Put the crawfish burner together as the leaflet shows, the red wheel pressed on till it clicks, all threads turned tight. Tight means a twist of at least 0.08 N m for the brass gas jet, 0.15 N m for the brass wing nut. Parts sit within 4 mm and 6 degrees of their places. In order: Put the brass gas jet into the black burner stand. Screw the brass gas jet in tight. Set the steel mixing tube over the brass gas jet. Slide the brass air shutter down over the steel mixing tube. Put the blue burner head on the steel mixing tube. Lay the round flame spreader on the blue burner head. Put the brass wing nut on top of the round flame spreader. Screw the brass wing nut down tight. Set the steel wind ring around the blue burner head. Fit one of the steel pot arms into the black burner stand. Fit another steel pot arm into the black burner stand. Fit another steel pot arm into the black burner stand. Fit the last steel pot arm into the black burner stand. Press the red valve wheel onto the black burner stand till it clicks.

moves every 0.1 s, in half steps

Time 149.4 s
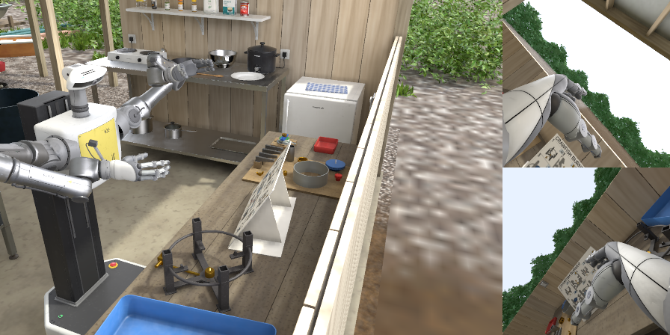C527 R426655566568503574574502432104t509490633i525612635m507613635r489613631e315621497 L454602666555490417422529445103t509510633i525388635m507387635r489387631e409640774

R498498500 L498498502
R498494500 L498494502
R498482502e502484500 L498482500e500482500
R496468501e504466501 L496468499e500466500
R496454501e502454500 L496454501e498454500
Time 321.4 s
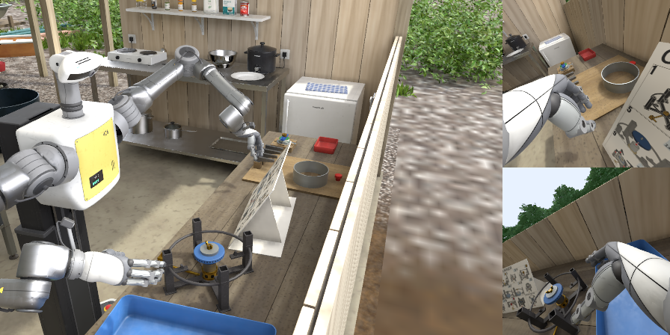C527 R438671454540550577589500454104t509490633i525613635m507613635r489613631e310655420 L519691656527595486458499409025t515470634i524429635m506429635r489427631e439600692

L589508572497484491500e530504481
L592508568497484491500
L593504564499484492500
L593506564499484494500
L595506565499484494500
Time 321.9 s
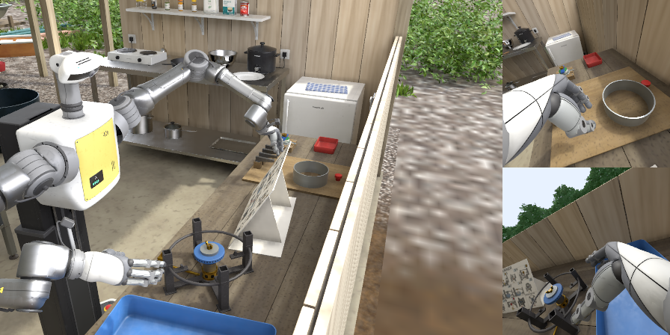C527 R438671454540550577589500454104t509490633i525613635m507613635r489613631e309655420 L544694674533594489471499404025t515470634i524429635m506429635r489427631e448603686

L593508564499484492500
L593508562501484492500
L589512560501486492500
L586520557499486492500
L576532551499488492500
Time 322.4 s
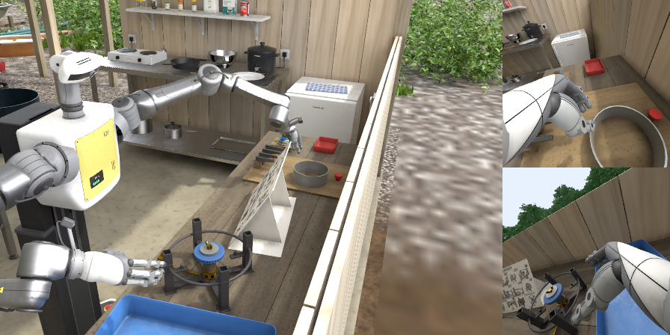C527 R438671454540550577589500454104t509490633i525613635m507613635r489613631e309655420 L567698690539592493484499401025t515470634i524429635m506429635r489427631e462615675

L566542544501488492500
L546546530
L526544515501496496500
L511532506
L504518501
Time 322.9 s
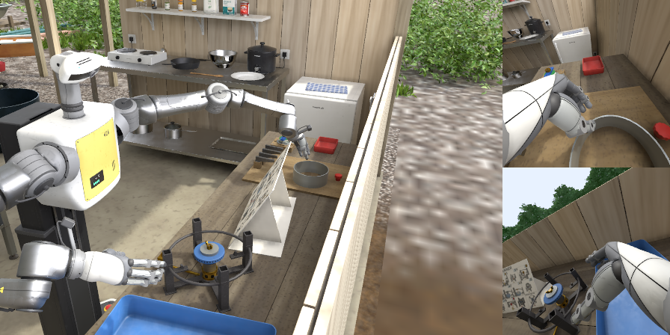C527 R438671454540550577589500454104t509490633i525613635m507613635r489613631e309655420 L577709696541591495489499401025t515470634i524429635m506429635r489427631e471632667

L500506498
hold
hold
hold
hold
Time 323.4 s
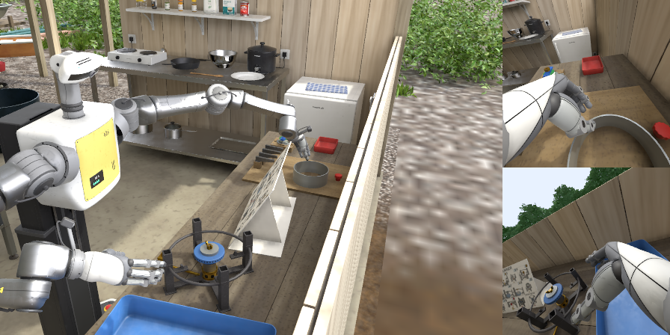C527 R438671454540550577589500454104t509490633i525613635m507613635r489613631e309655420 L577709696542591495489500401025t515470634i524429635m506429635r489427631e471633666

hold
L497498495
hold
hold
hold
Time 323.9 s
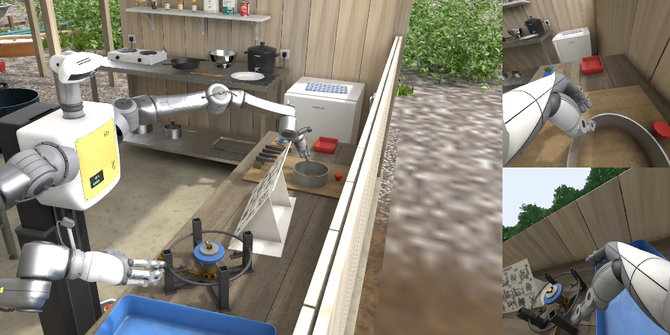C527 R438671454540550577589500454104t509490633i525613635m507613635r489613631e309655420 L577709695542591495489500401025t515470634i524429635m506429635r489427631e471633666

L502512500t501496500i500503500m500504500r500503500
L506528499t501495500i500505500m500505500r500505500
L507536497500498500500t501495500m500505500
L506528499t500497499i500501499m500501499r500504500
L504518499t501487496i500507498m500504498
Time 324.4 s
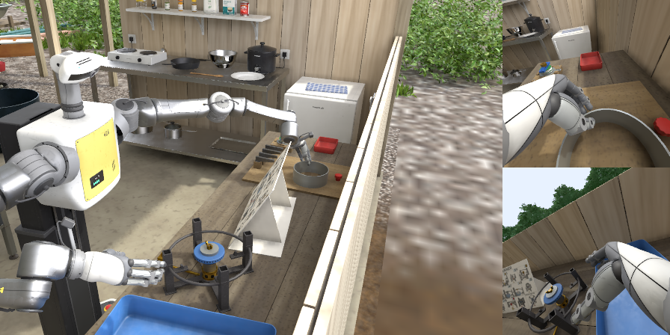C527 R438671454540550577589500454104t509490633i525613635m507613635r489613631e309655420 L579716695542591495490500401014t516464634i524433635m506434635r489433631e473640662

L500510500t500499500i500501500m500501500
L498502500t500491497i500505499m500503499
Lt501484494i499509497m500505499
Lt499504502i500499501m500499501
Lt499502501i500499501m500499501r500504500
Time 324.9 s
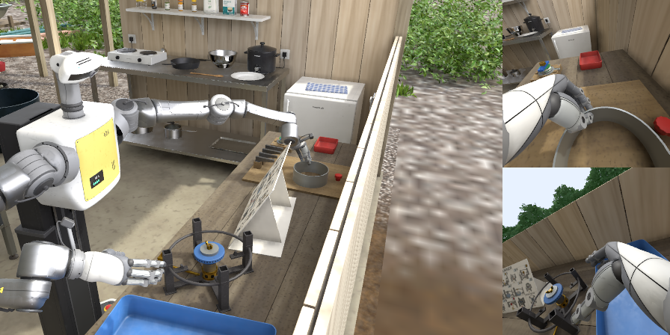C527 R438671454540550577589500454104t509490633i525613635m507613635r489613631e309655420 L579717695542591495490500401003t517457633i524437635m506437635r489434631e474642661

Lt498510503i500495501r500500501
Lt499506501m500503500r500503500
L496500499t499504501m500504500r500505500
Lm500504500
Li500499500m500504500r500506500
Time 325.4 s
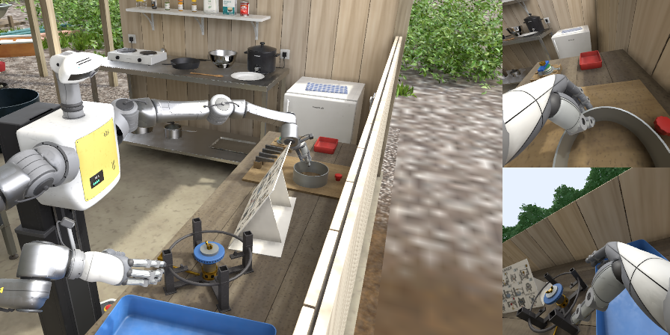C527 R438671454540550577589500454104t509490633i525613635m507613635r489613631e309655420 L579718695542591495490500401011t516464634i524433635m506439635r489440632e474642661

L498498500t500499500m500499500r500501500
Lt502478492i499511496m500505497
Lt505461480i498521491m499510494
Lt507455471i497526487m499514492
Lt505462475i497521489m499515492
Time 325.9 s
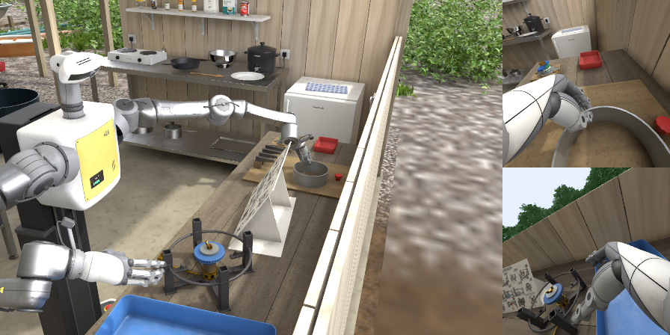C527 R438671454540550577589500454104t509490633i525613635m507613635r489613631e309655420 L579718695542591495490500401000t518452631i524439633m506440634r489441632e474643661

Lt505463476i497522489
L496482499t505464476m499516492r500501500
L496462499t505463476i498523489r500502500
L494434501t505462475m501517492
L488412502t505462475i499523489
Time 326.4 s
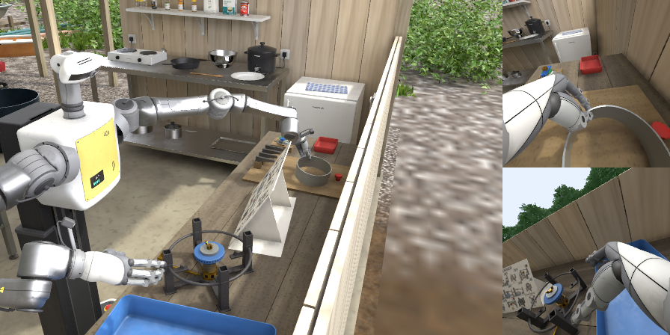C527 R438671454540550577589500454104t509490633i525613635m507613635r489613631e309655420 L579709695542591496490500401000t518454632i522439633m501443634r488445631e473637663

L475398504t505461474m504514493
L461396505t505460473
L437406512498502500500t504459473e448406556
L416424516t504459473m504515492
L399448519t504459473
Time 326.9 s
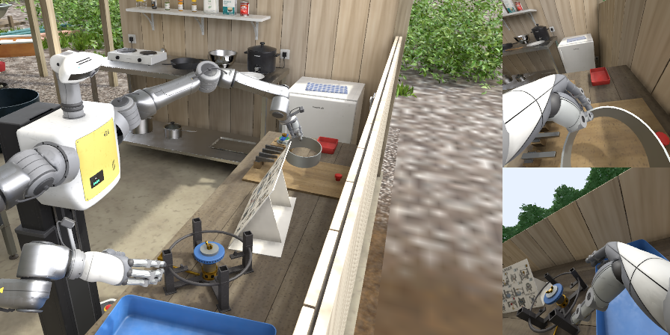C527 R438671454540550577589500454104t509490633i525613635m507613635r489613631e309655421 L564686698543590496489501401000t518454632i524441633m507441635r488443631e460612677

L389468522498502502500t504460473
L385484519498504502500t504459473i497519490m495516491
L384492515496504501500t504459473i497518491r500508496
L384496503496504501500t504459473
L384494490496506501500t504459473i500521489m503516491r500504498
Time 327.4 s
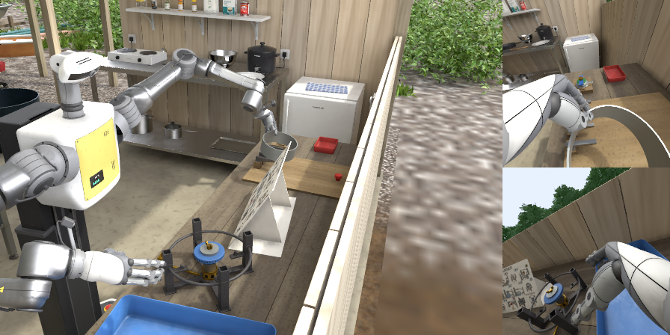C527 R438671454540550577589500454104t509490633i525613635m507613635r489613631e309655420 L535683702543590494486500401000t518454632i519440633m501443634r488449628e434604696

L387492475495508503500t504460473m504514492
L391492461495510503500t503460473m503514492
L400490443495510503500t503460473i500520490m498515492
L411490428495512503500t503459473r501505498
L423488414493514503500t503459473i499518491
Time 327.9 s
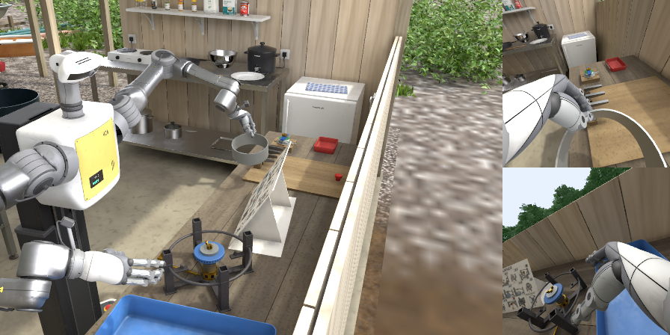C527 R438671454540550577589500454104t509490633i525613635m507613635r489613631e310655420 L509681688541590488477498403000t518455632i523442633m510441635r489445630e411607706

L435488406494514501500t503459473i498517491
L446488400494514501500t503459473
L453488395495514503500t503459473i499518491r500503498
L458488391495514505500t504459473i497517492r500504498
L460490392493514503500t504459473i495515492r500507497
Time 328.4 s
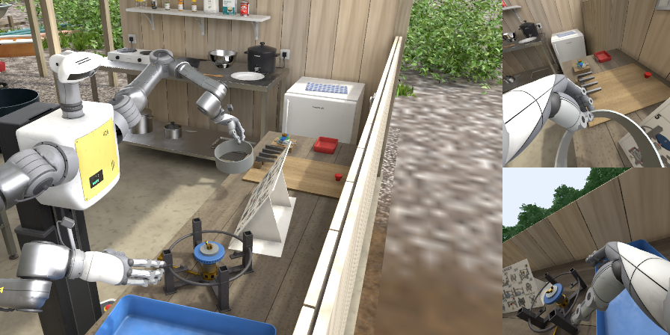C527 R438671454540550577589500454104t509490633i525613635m507613635r489613631e310655420 L495678661538590481465495406000t518455632i530444632m510441635r489444630e409607707

L461488392493514503500t504458473i494513494r500508496
L460488392493514503500t504458473i493514493e555474475
L460488392495514503500t504458473i498517492r500506497
L461486394495516503500t504458473
L461490394495516505500t504458473m496516492
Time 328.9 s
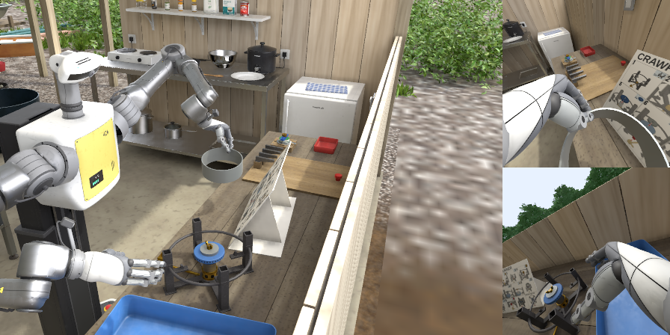C527 R438671454540550577589500454104t509490633i525613635m507613635r489613631e310655420 L485676633534590474454492412000t518455632i520443633m508442634r489448629e425599699

L461490394493514503500t504458472i501517491m497515492r500503499
L460488392493514503500t504457472e588452422
L460488392495514503500t504457472r500502499e589446408
L461488392495514505500t504457472i499516492r500501499e580434388
L466490391495514505500t504458472i499516492r500502499e571436378
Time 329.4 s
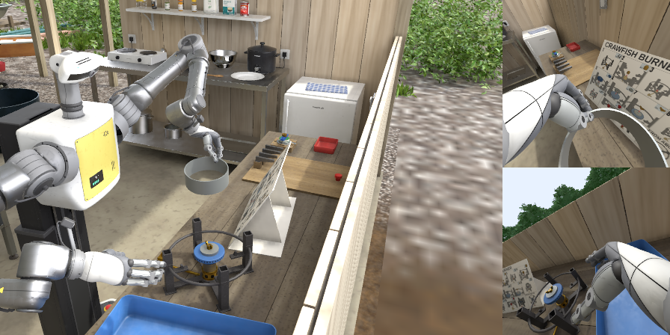C527 R438671454540550577589500454104t509490633i525613635m507613635r489613631e310655420 L476674607529590468445489418000t518455632i521443633m508441634r488447629e448586676

L470488389495514503500t504458472r501504498e563450377
L476488388495514503500t504458472i502517491e556466384
L486488388493516505500t504457472i499516493e543476392
L495490388493514505500t504458472r500506497e536484397
L503490389495514505500t504457472i501516492e529492403
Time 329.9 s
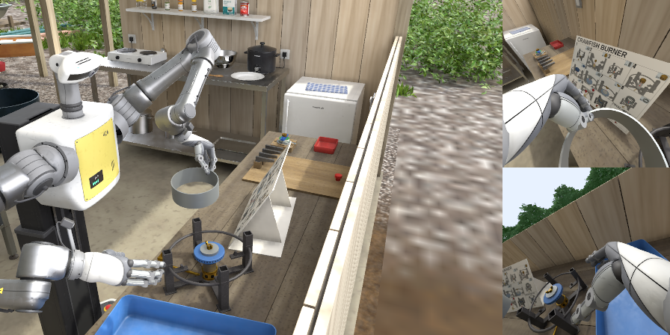C527 R438671454540550577589500454104t509490633i525613635m507613635r489613631e310655420 L471671577523590462435485425000t518455632i522442633m508441635r489447629e461576643

L509488388495514503500t504458472e525498411
L519488388493514503500t504457472i498514493m497516491e522504420
L529490391493512503500t505457472i494509496e518510428
L540490395495510503500t505457472e517516436
L548492399495510503500t505458472i495514494m498515492e518520440
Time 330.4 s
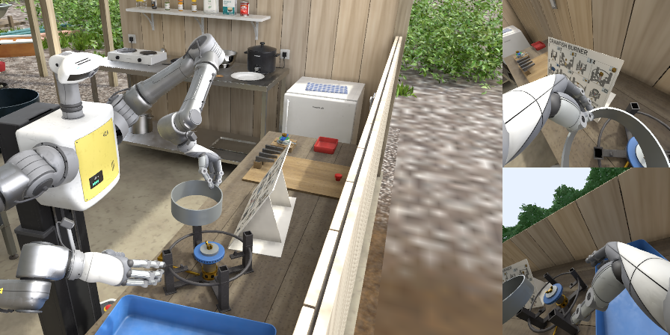C527 R438671454540550577589500454104t509490633i525613635m507613635r489613631e309655420 L477669545516590459428483433000t518455632i525440634m506442634r489448628e466576621

L549502403493510503500t505458472i496517492e520528441
L550518409494510501500t505458472i497518491m501513493e523536439
L544538422496508501500t504458472i499520490m504510495r500499501e524546441
L535556439496506501500t504459473i500522489r500496502e525554445
L523572457496504501500t504459473m500514492r500498501e524558451
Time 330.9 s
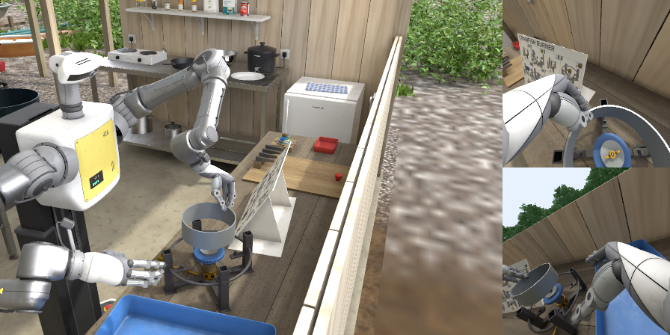C527 R438671453540550577589500454104t509490633i525613635m507613635r489613631e309655420 L488678524512589457423481439000t518454632i522440633m506441635r489449629e471586605

L515580474496504501500t504460473m500515492e523558459
L507574485t504459473i498518492r500504498
L503560494t504459473i497514494m497517491r500509495
L500542500t504458472i496512494m495518490
L500524502t504458472i494510495m496517490
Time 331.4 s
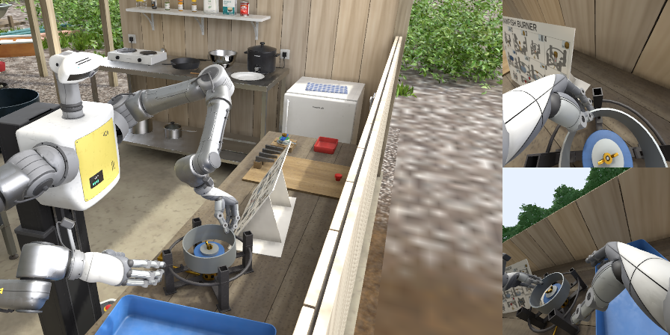C527 R438671454540550577589500454104t509490633i525613635m507613635r489613631e309654420 L490695521511589456423480440000t518455632i526441633m505441635r489448628e476597597

L498510502t504458472i496514493m499516491r500506497
Lt504459472i496517492m501514492r500504498
Lt504459472i497518491m502514493
Lt504459472i497517492
Lt504459473m499515492
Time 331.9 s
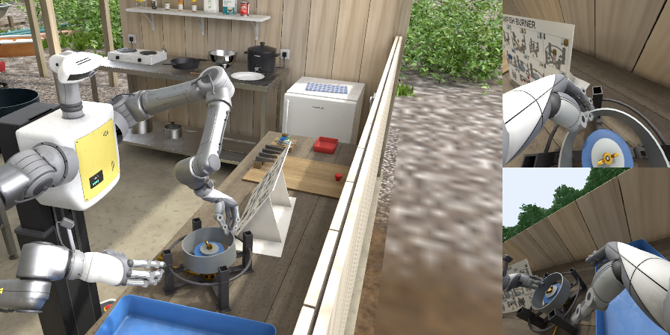C527 R438671454540550577589500454104t509490633i525613635m507613635r489613631e309655420 L490696521511589456423480440000t518455632i528443633m510441635r488446629e476598597

L497496504498500502500t504458472i494512494m496516490
L497498506t504458472
L494500509496500501500t504458472i496515493m499516491
L492502513494500501500t504459472i498516492
L492504511t505458472i497516493m495517491
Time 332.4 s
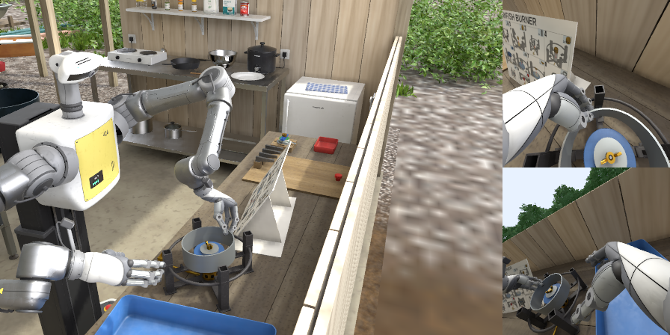C527 R438671454540550577589500454104t509490633i525613635m507613635r489613631e309655420 L489697522511588453423478441000t518455632i526442633m510441635r488447629e476599598

L494506509t505458472i496514494
L495510505t505458472
L498512502t505458472i498516492
L498516502t505458472i497515493m495518490
L497516504t505458472
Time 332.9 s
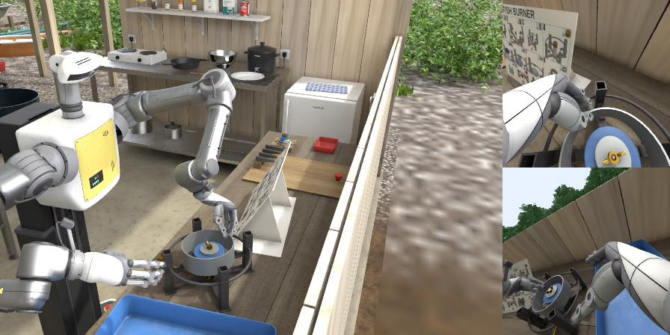C527 R438671453540550577589500454104t509490633i525613635m507613635r489613631e309655420 L489701522511588453423478440000t518455632i526441633m508441635r488448628e477601598

L497510504t505458472
Lt505458472m498516491
Lt505458472m499515492
Lt505458472
Lt505458472m496517490
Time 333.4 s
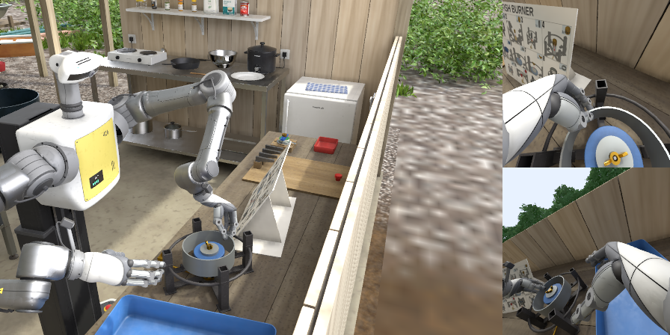C527 R438671454540550577589500454104t509490633i525613635m507613635r489613631e309655420 L489702522511588453423478440000t518454632i526441633m505442634r488448628e477602597

L500498502t505459472i496516492m500515492
L502496502t505459472
L500496500502500500500t505458472i497517492
L498496500504500499500t505458472m495517490
L498498500505500497500t505458472i497516493m495518490
